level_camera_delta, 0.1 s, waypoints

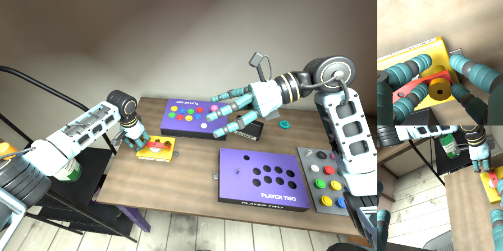R 66 300 283, -89 45 -4, 19 44 88, 112, tips 19 -66 131, 19 66 131, -19 66 131, -19 -66 131. L -204 597 398, 0 100 0, -89 0 46, 17, tips 19 17 131, 19 -16 131, -19 -20 132, -19 20 132. Base. Head -7 50. Camera 680, 0 77 64, 100 0 0

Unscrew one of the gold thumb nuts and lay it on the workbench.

R500500500 L519501501500377499501t500500500i500499501m500504499r500496499 B499500500 E502500
